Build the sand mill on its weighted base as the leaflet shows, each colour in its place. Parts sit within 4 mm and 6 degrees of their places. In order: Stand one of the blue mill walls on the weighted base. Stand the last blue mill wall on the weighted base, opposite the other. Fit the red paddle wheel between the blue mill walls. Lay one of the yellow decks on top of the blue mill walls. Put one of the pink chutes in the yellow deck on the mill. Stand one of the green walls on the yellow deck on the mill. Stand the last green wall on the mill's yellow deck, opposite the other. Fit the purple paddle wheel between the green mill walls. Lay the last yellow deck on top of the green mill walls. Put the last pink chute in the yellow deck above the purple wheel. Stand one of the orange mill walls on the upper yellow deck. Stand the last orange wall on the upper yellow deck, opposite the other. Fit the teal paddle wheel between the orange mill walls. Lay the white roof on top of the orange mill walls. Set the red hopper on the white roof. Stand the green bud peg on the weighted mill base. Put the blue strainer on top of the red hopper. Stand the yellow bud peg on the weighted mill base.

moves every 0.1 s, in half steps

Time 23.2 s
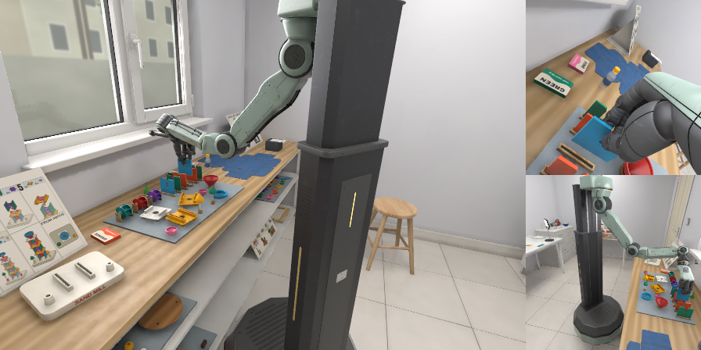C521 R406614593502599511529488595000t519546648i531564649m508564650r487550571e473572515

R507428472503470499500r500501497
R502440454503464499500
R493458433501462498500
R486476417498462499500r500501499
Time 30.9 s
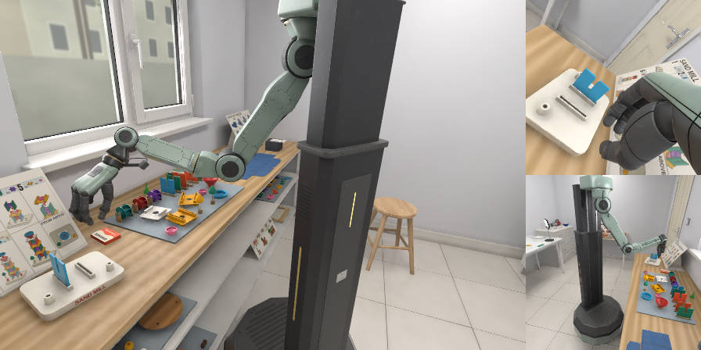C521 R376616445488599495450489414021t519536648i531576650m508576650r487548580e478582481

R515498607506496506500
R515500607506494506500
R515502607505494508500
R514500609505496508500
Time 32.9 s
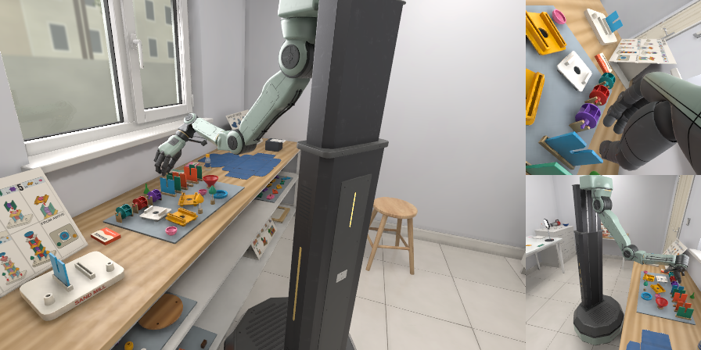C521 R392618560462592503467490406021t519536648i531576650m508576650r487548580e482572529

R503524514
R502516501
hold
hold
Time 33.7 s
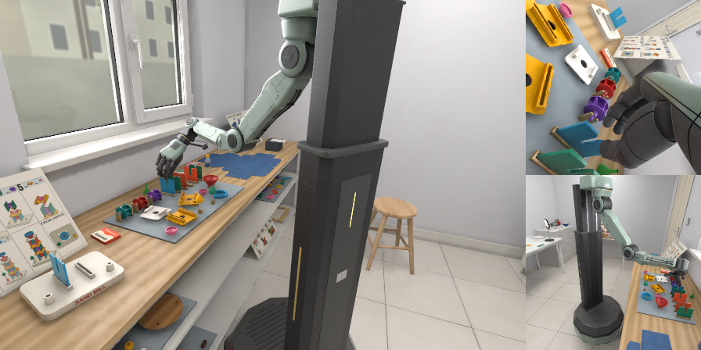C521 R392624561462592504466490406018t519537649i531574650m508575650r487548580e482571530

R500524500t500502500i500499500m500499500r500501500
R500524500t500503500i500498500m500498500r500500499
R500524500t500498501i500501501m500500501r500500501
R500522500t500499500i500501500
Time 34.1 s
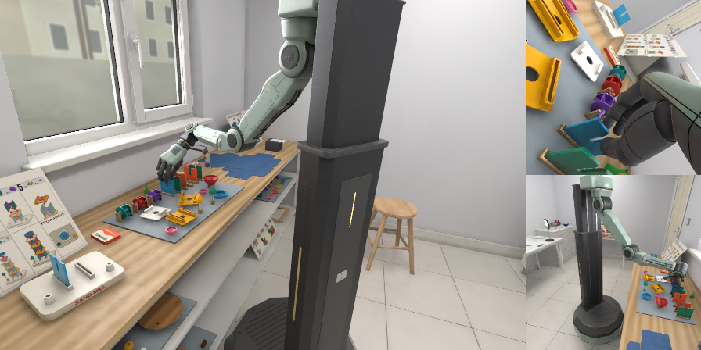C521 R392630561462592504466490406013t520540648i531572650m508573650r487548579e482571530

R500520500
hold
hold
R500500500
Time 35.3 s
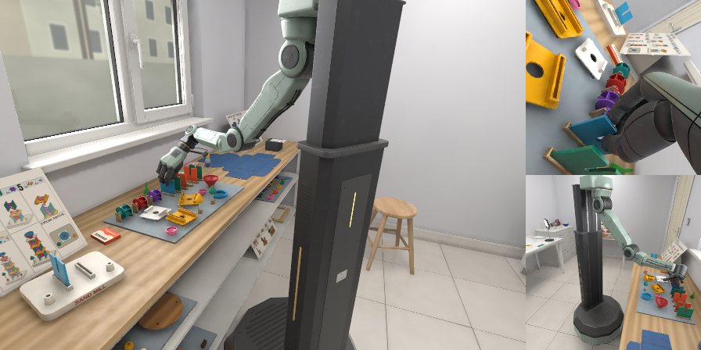C521 R392632561462592504466490406002t520544649i531565650m508566650r487548580e482570531

Rt500502499i499498499m500500499
Rt500507497i499497498m500498498r500500498
Rt501513495i498495497m499496497r500500496
R500498500t501513496i499494498m499495498
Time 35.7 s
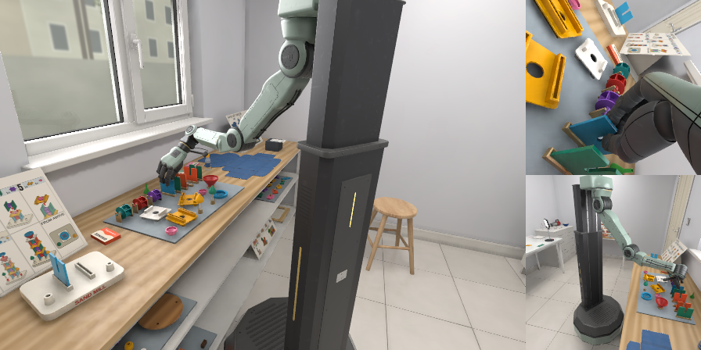C521 R392633561462592504466490406000t520546648i531564650m508565649r487548578e482571531

R500486500r500500496
R501474498m500495498r500500497
R501462494r500500497
R504454486i498494497r500501497
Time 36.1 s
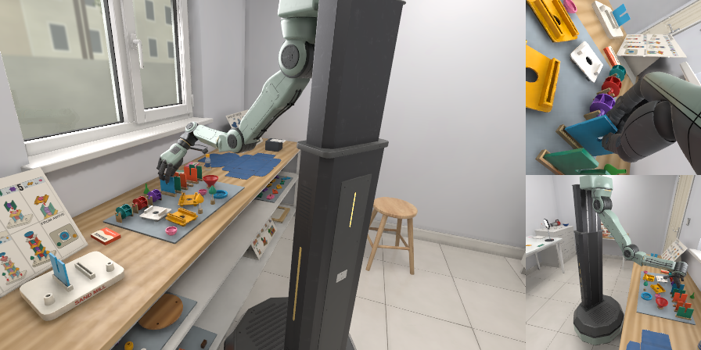C521 R392627561462592504466490406000t519546648i531564650m508565649r487548573e482571530

R506452462
R508450440500502500500r500501497
R509454419
R508460405500502500500r500501497
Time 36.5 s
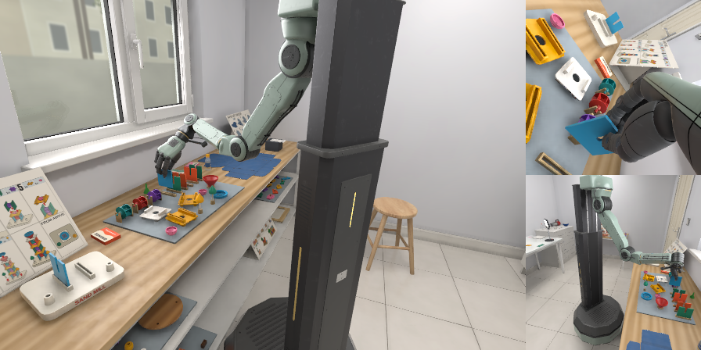C521 R394616549461592505465491407000t519547648i530564649m508565649r487550570e487578521

R507468399498504499500
R504474395498504499500
R502480394r500501499
R501484393497504501500
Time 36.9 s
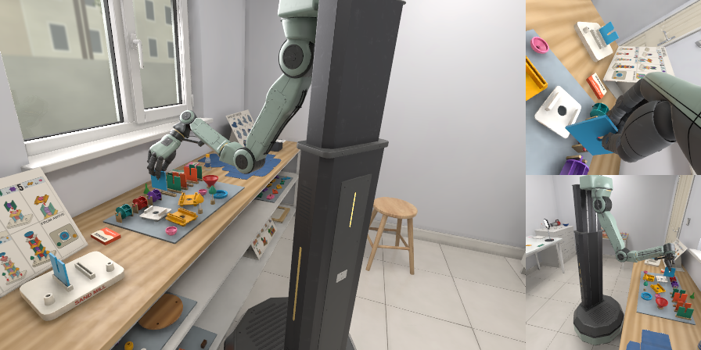C521 R395610526462592507463491408000t519547648i530564649m508565649r487551568e492586508

R498486394
R496488393499504502500
R496492393500504500500
R495494392498504499500
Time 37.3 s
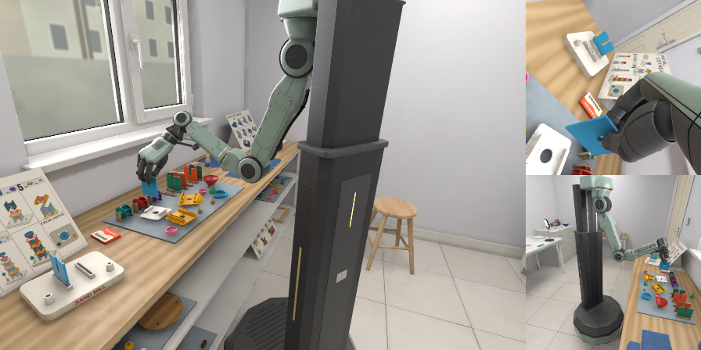C521 R394607502462592508459491409000t519547648i530564649m508565649r486551568e497590497

R494496394497504501500
R491498394499504502500
R491500394499504502500
R489500393499504502500
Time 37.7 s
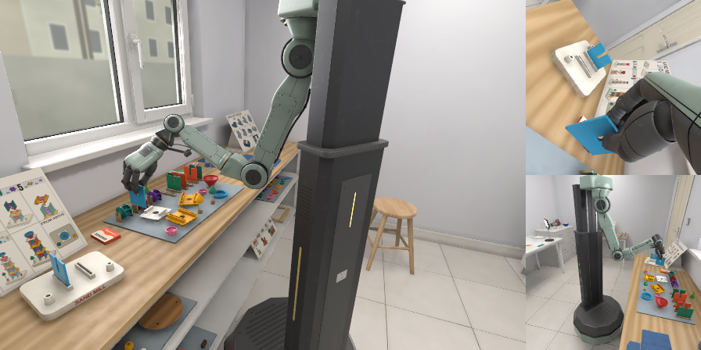C521 R393607479463592509456491411000t519547648i530564649m508565649r486551568e499592489

R486504394499504502500
R484506395499504502500
R484510395499504502500
R483510396497504501500
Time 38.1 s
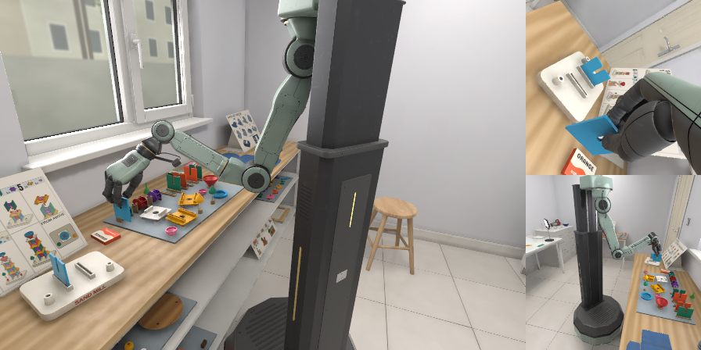C521 R389608455463592511452491412000t519547648i530564649m508565649r486551568e499592482

R480514397497504501500
R477516398499504502500
R475522397
R473526400499502502500
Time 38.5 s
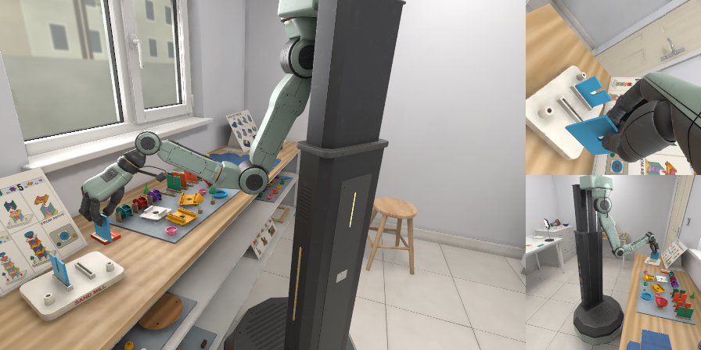C521 R384612432463592512450491414000t519547648i530564649m508565649r486551568e495590474

R473530412
R477534426
R484536453
R491532480499500502500
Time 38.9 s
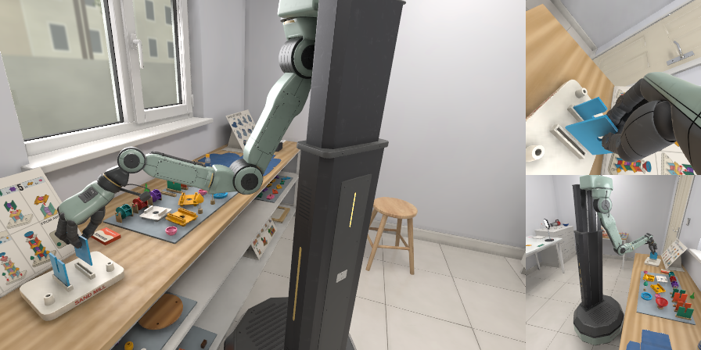C521 R379620416463592512449491414000t519547648i530564649m508565649r486551568e490587467

R498520496
hold
R501502503
hold
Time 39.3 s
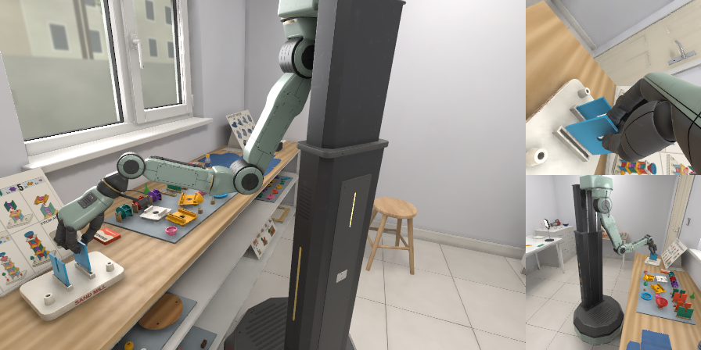C521 R379622415463592512449490414000t519547648i530564649m508565649r486551568e491587467

hold
hold
R502504501502502501500
R501508503
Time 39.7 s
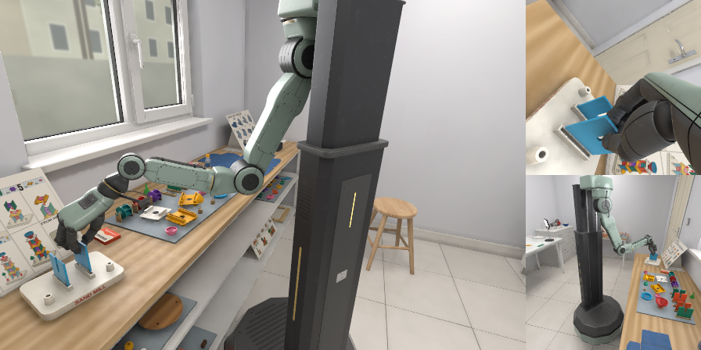C521 R379623416463592513448491415000t519547648i530564649m508565649r486551568e491587467

R502508501502502501500
R500508500
R500510500
R499510502
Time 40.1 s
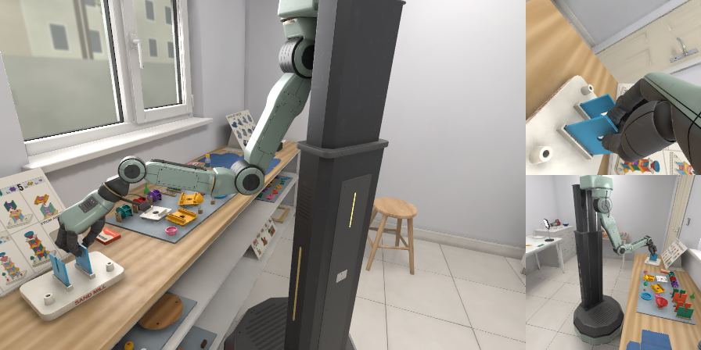C521 R379625416463592514448491415000t519547648i530564649m508565649r486551568e491588467

R499512502
R500514500
R502514501
R502514501i499495498m499494497
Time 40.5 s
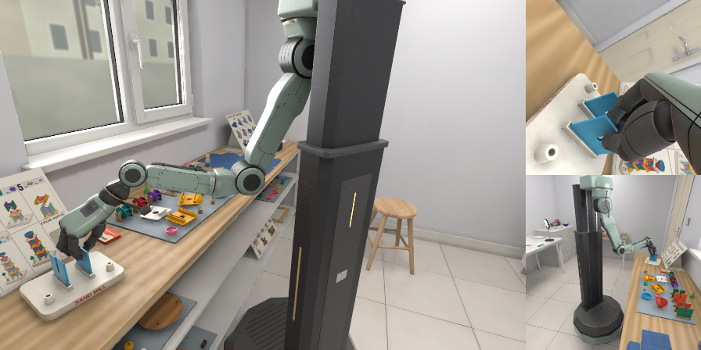C521 R379628416463592514448491415000t519547648i530564649m508565649r486551568e492588468

R500508500
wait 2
R500500500t501506498i500497499m500497499
R500498500t501500500i500500501m501500500
Rt500499500i500501500m500501500
hold
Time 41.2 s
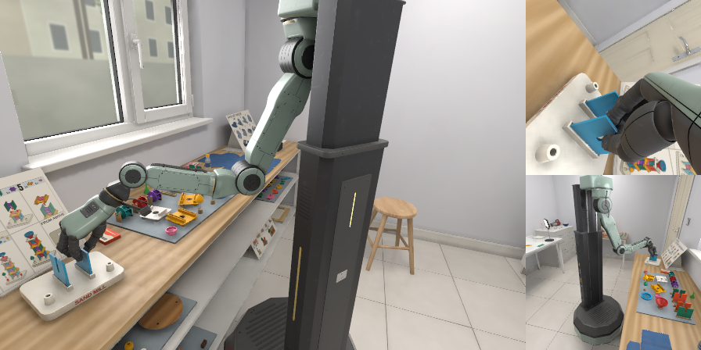C521 R379629416462592514448491415001t519545648i530566650m508566649r486551568e492588468

Rt500499500i500501499m499501500
R500496500i500502500m500501500
R500484500t500495500i500505500m500505500r500500501
R500470500t500491500i500510500m500509500r500498506
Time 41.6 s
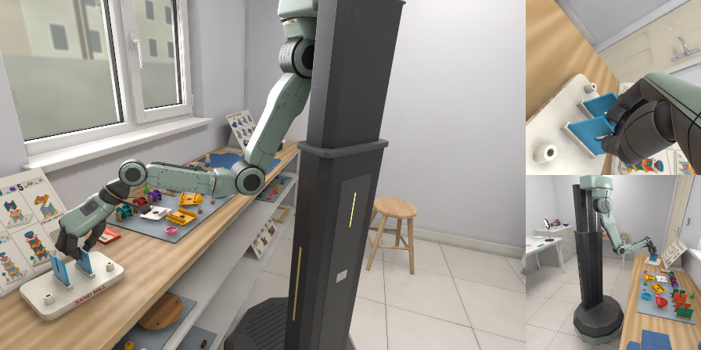C521 R379626416462592513448491415007t519542648i530569650m508569649r486551568e492588468

R501462503t500488500i500512500m500512500r500499506
R500458507t500487500i500513500m501513500r500499506
R499466525501504498500t500488501i500512501m501512501r500499506
R498478550500508496500t500488501i500512501m500512501r500499505
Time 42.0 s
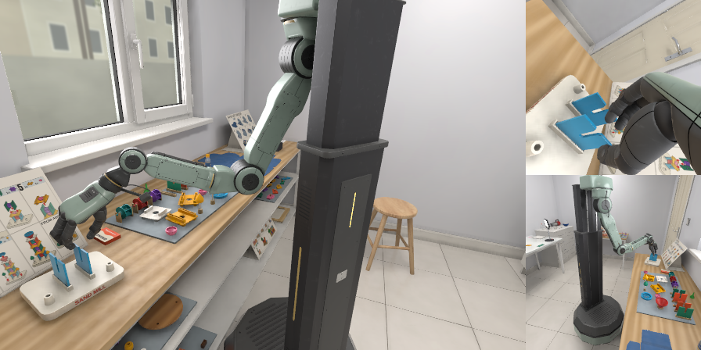C521 R379618420463592514446491416038t519527649i530585650m508585650r487549577e491587468

R497488575500518496500t500488500i500511500m500511500r500499504
R494492592500528496500t500488500i500511500m500511500
R494494592500532493500i500508500m500508500
R494496587500534493500m500505500
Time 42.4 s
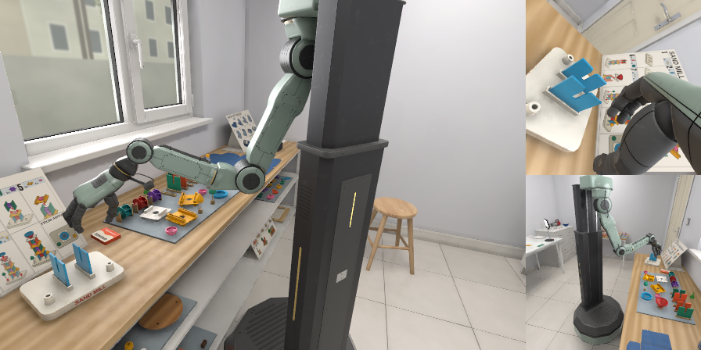C521 R378617439471594520430493429064t519514649i531597650m508597650r487548579e492589473

R495498583500536493500
R494498580500536493500
R493498578498536492500
R494498573497534493500
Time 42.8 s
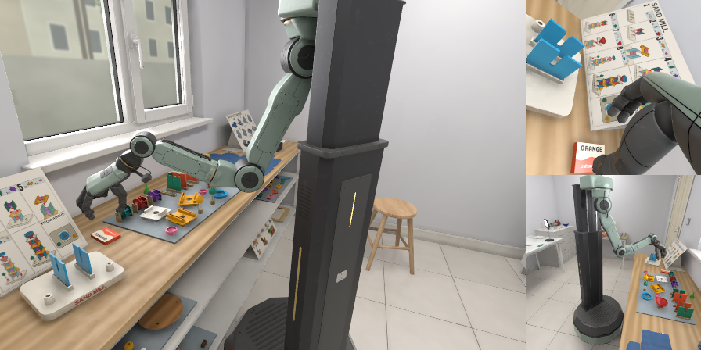C521 R378616457483595524413497451066t519513649i531598650m508599650r487548579e492589476

R494498573499534495500
R496500572499536495500
R495500571497536493500
R494500573497534493500
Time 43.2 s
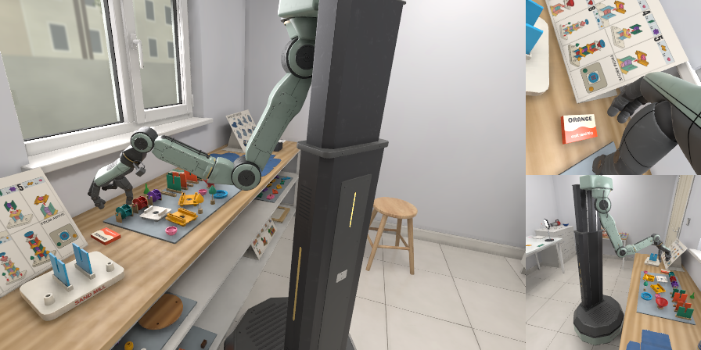C521 R377616473494597525403500476066t519513649i531598650m508599650r487548579e490588479

R494500573496534495500
R495502574496534495500
R496502577496534495500
R497504580496534495500
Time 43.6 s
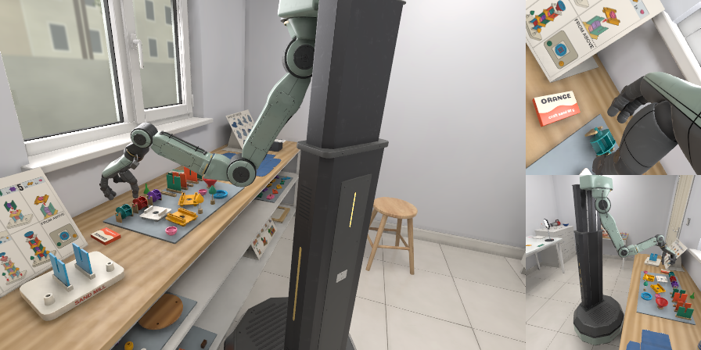C521 R376617490504598521400503502066t519513649i531598650m508599650r487548579e487587482

R495504583495536497500
R494506587495536497500
R495510595497534498500
R495514595496530500500
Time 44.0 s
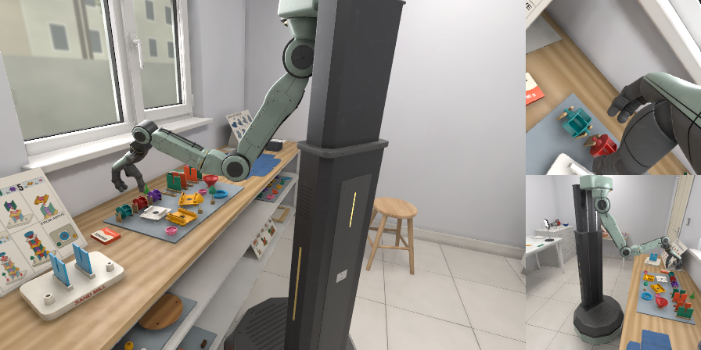C521 R375619510511598515404506528066t519513649i531598650m508599650r487548579e482584488

R497524582496522500500
R498532562498514499500
R498536534500508500500
R500532512502502501500
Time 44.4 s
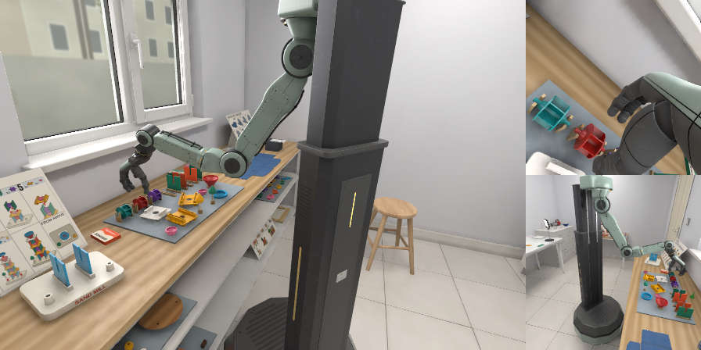C521 R375626521513599511408508537066t519513649i531598650m508599650r487548579e480583493

R502520501
R501506498
hold
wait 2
Rt500497500i499504500m500494498
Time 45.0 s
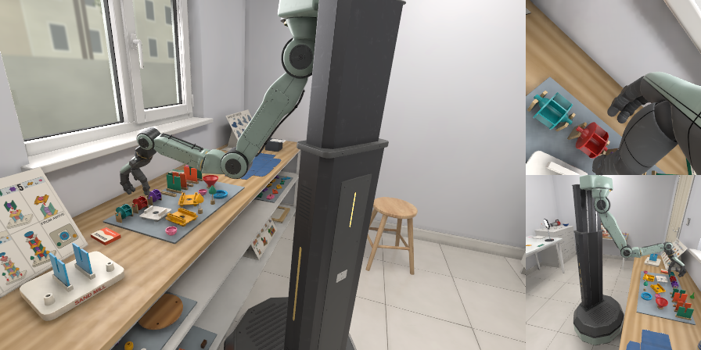C521 R375628521512598512407507537066t519513649i531598650m508599650r487548579e481583492

Rt500489501i496513501m498479487
Rt500480500i493521500m498462467
Rt501479499i493520499m500462453
Rt500484498i495513498m499477458
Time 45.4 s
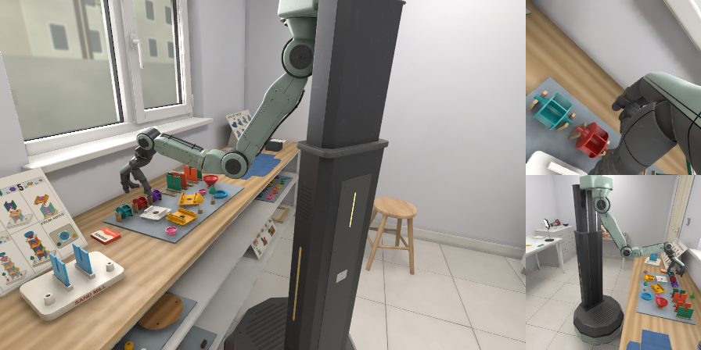C521 R375628521512598512407507537076t519495649i526618651m507561618r487548579e481583492

Rm501491473
Rt500497499i496503499
Rm501500495
hold
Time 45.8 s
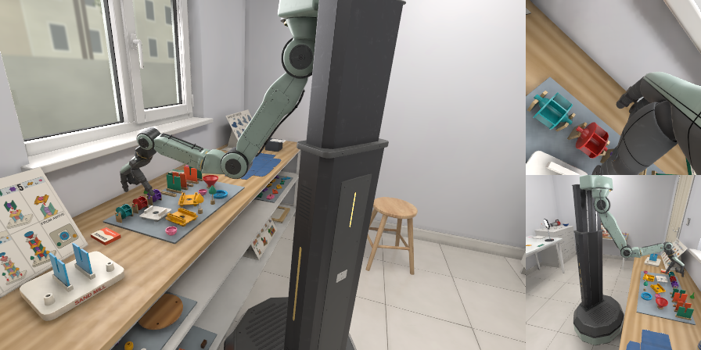C521 R375628521512598512407507537083t519487647i520625648m508553590r487548579e481583492

hold
R500502500t500506501i500493502
R500504500t500509501i500490502
R500504500t500511501i500488501
R502504501t500511500i500489500
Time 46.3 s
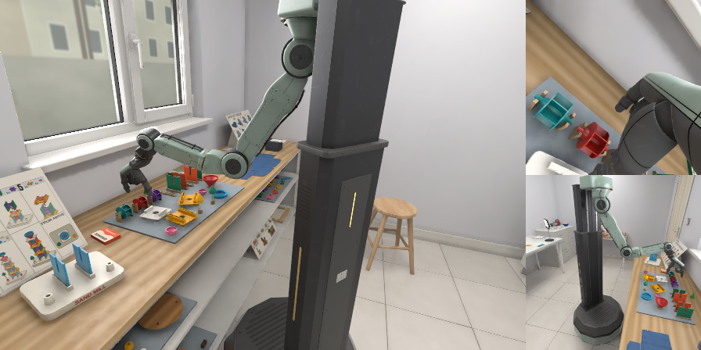C521 R375628521512598512407507537069t520496649i519615650m508553590r487548579e481583492

R502504501t500511500i500490500
R500504500t500511500i500490500
R500504500t500506500i500495500
R500504500t500505500i500496500
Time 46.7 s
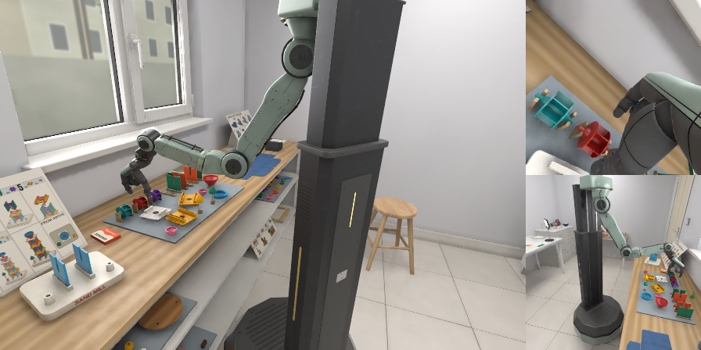C521 R375629521512598512407507537050t520508649i520603650m508553590r487548579e481584492

R500504500t500504500i500496500
R500506500t500504500
R500512500i500497500
R500520500t500508500i500492500m500500497r500500498
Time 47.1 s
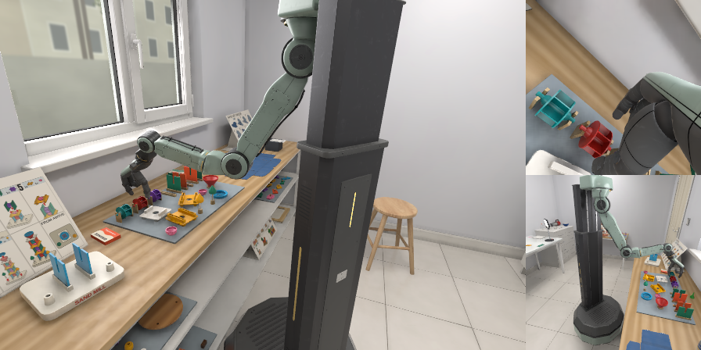C521 R375631521512598512407507537044t520512649i520599650m508553590r487548579e482584492

R502524501t500501500i500499500m500499500r500500501
R502526501i500501500m500500501r500500501
R500526500i500504500
R501526498
